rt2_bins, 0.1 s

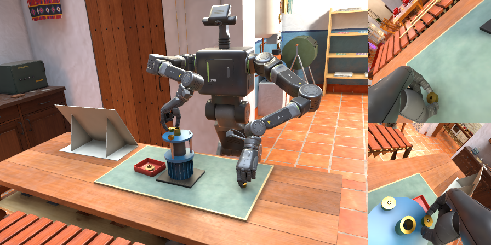R 539 -42 1069, 0 0 -100, 38 -93 0, 12, tips 14 27 124, 15 66 125, 6 44 64, -10 40 57, -22 41 52. L 546 279 870, 0 0 -100, -100 0 0, 10, tips 15 -30 124, 16 -65 125, 6 -44 69, -10 -40 61, -21 -39 55. Base. Camera 1573 611 1519, -82 -47 -33, -47 88 -7

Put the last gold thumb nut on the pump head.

0 128 128 128 128 128 171 215 128 128 128 128 128 128 128 128 128 128 128 128 128 128 128 128 128 128 128 128 128 255 128 128 128 128 128 128 128 128 127 128 128 128 128 127 127 128 128 128
